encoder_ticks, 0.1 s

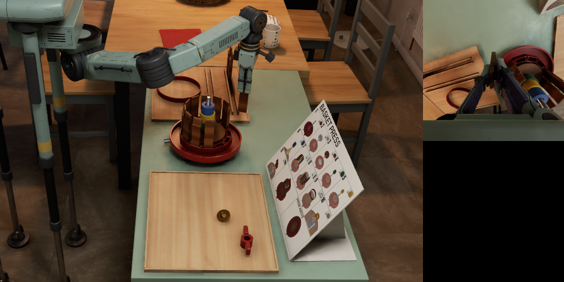R joints 49 108 -80 84 -73 101 55, 771 -40 194, 0 1 -100, -29 -96 -1, 11. Torso joints 584. Base. Camera 525 -1712 1187, 7 80 -59, 100 -4 7
2605,3275,1140,3007,1221,3198,2678,11,584,0,0,2048

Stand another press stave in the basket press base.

2656,3257,1150,2974,1191,3219,2412,0,584,0,0,2048
